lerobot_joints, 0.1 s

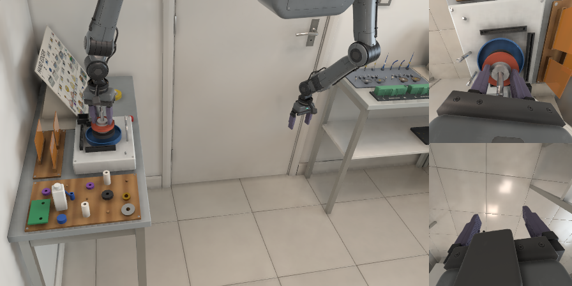R joints -22 11 -9 68 -8 -44 12, 170 -270 669, 0 0 -100, 11 -99 0, 94. L joints -7 98 -78 86 -5 12 66, 73 690 940, 0 0 -100, 42 91 0, 46. Torso joints 636. Base. Camera -1148 839 1777, 71 -35 -61, -38 -92 8
{"right_j1.pos": -22.2, "right_j2.pos": 10.5, "right_j3.pos": -9.4, "right_j4.pos": 68.0, "right_j5.pos": -8.2, "right_j6.pos": -43.8, "right_j7.pos": 11.9, "right_grip.pos": 100, "left_j1.pos": -7.3, "left_j2.pos": 97.9, "left_j3.pos": -77.9, "left_j4.pos": 85.9, "left_j5.pos": -5.0, "left_j6.pos": 12.2, "left_j7.pos": 65.5, "left_grip.pos": 49, "t1.pos": 636.2, "forward.pos": 0.0, "left.pos": 0.0, "turn_left.pos": 0.0}

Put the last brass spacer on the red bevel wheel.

{"right_j1.pos": -22.2, "right_j2.pos": 10.5, "right_j3.pos": -9.5, "right_j4.pos": 67.9, "right_j5.pos": -8.2, "right_j6.pos": -43.8, "right_j7.pos": 11.9, "right_grip.pos": 100, "left_j1.pos": -7.3, "left_j2.pos": 98.9, "left_j3.pos": -78.1, "left_j4.pos": 86.8, "left_j5.pos": -4.7, "left_j6.pos": 12.3, "left_j7.pos": 65.7, "left_grip.pos": 49, "t1.pos": 636.4, "forward.pos": -0.1, "left.pos": -0.2, "turn_left.pos": 0.0}
